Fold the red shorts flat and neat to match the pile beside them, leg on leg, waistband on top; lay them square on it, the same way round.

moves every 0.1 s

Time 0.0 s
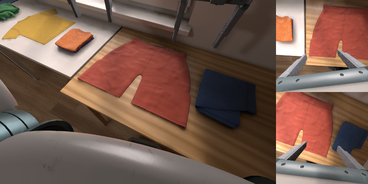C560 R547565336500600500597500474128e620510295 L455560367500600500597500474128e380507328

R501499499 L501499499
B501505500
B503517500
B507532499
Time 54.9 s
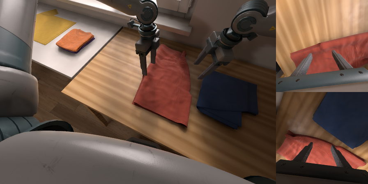C560 R572612342492599511496511401076e642534280 L512614352511599493551500586082e425516351

R487504481496518503500 L499503511501492500500
R486504482496517503500 L499502507501494500500
R486504483496516502505 L499501505
R486504484496515502500e496499505 L499500502500498500500
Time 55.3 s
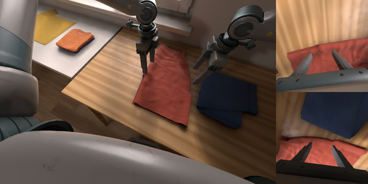C560 R568613337491599508478506403081e641534281 L512615354511599495545500589082e425517351

R487504485497513502500 L499500501
R488503486498512502500
R490503488498511502500
R491502490498509502500
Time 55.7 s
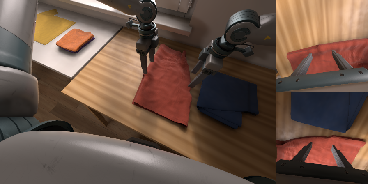C560 R564615332490599507461502408081e641534282 L512615355511599494544500590082e425517351

R492502492498507501503
R494501493499505501500
R496501495
R498500497
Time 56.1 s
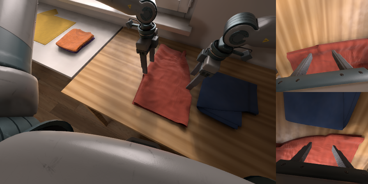C560 R562615330489599506456500410084e640534282 L512615355511599494544500590082e425517351

hold
R499499499
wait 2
R499501499 L500501499
R500503499 L500503499
R500507500 L500508499
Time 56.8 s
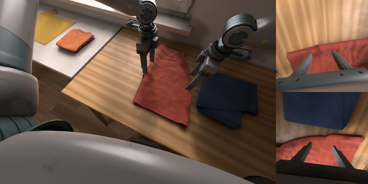C560 R562616330489599506456500410084e640535282 L512616355511599494544500590082e425517351

R500511500 L500511499
R499515500 L501515499
R498517500 L501517499e507508503
R499519500 L502519499e508510504
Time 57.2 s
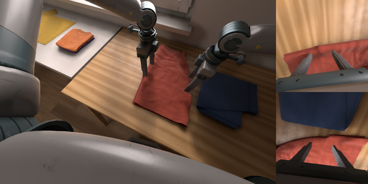C560 R561622330489599506456500410084e640538283 L512622355511599494544500590082e427520352

R499520500 L501520499
R499520500 L501520499
R499519500 L501519499
R499517500500501500500 L501517499
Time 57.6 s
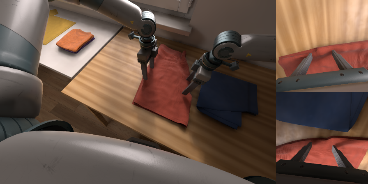C560 R561629331489599506456500410084e640542284 L513629355511599494544500590082e429524353

R499515499 L501515498
R499511499 L501511499
R500507500500500500497 L500507499
R500503500500500500509 L499504499
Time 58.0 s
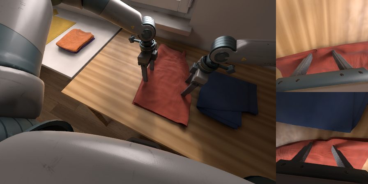C560 R561633331489599505455500410082e639545285 L513633355511599495544500590082e430527354

hold
hold
R499501499
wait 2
R500501499500499500495 L499502499499500501496
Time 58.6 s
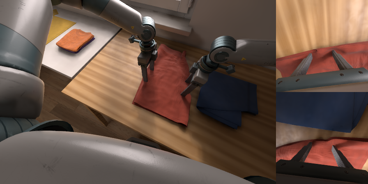C559 R561633331489599505455500410082e639545285 L513633355511599495544499590082e430527354

Re499498501
hold
L499502499500500500497
hold
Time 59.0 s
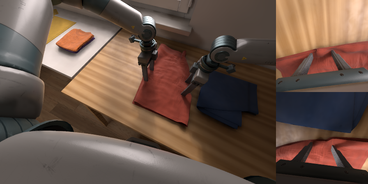C559 R561633331489599505456499410078e639544285 L513633355511599495544499590076e430527354

hold
hold
R499502500500500499495 L499502499499500500497
hold
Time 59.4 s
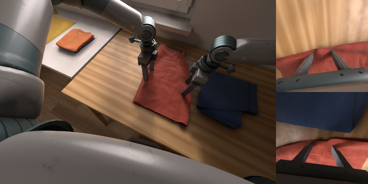C559 R561633331489599505456500410074e639544285 L513633355511599495544499590074e430527354

L498502499499500500497
R500502499501500500497
hold
hold
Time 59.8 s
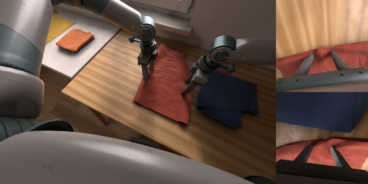C559 R561633331489599505456500410071e639544286 L513633355512599495544499590072e430527355

R500502499500500500497 L499502498500500501497
L499502498500500501497
R500502500500500500497 L499502498499500501497
hold
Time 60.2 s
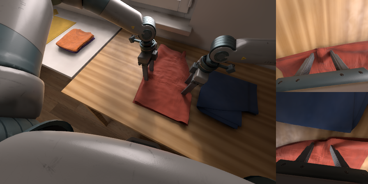C559 R561633331489599505456499410067e639544285 L513633355511599495545499590067e430527354

hold
hold
R500502499501500500496 L498502499500500500496
hold
